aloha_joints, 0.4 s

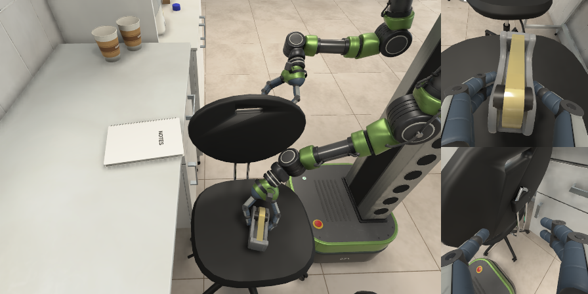R joints 7 -20 110 64 -96 20, 409 -70 834, 58 58 -57, 71 -71 0, 86, tips 0 -52 146, 12 51 147, -12 51 147. L joints -11 2 54 95 31 54, 492 293 606, 18 65 -74, 98 -20 6, 52, tips 0 34 145, 12 -35 146, -12 -35 146. Torso joints 626. Camera 641 719 1463, -3 -67 -74, -100 3 0
[-0.193, 0.027, 0.935, 1.650, 0.535, 0.948, 0.41, 0.000, 0.034, 0.145, 0.012, -0.035, 0.146, -0.012, -0.035, 0.146, 0.116, -0.350, 1.912, 1.111, -1.678, 0.355, 0.68, 0.000, -0.052, 0.146, 0.012, 0.051, 0.147, -0.012, 0.051, 0.147, 0.626]

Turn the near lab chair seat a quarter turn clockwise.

[-0.167, -0.138, 1.153, 1.350, 0.258, 1.030, 0.29, 0.000, 0.004, 0.135, 0.012, -0.010, 0.140, -0.012, -0.010, 0.140, 0.116, -0.350, 1.911, 1.111, -1.677, 0.353, 0.69, 0.000, -0.052, 0.145, 0.012, 0.051, 0.146, -0.012, 0.051, 0.146, 0.627]
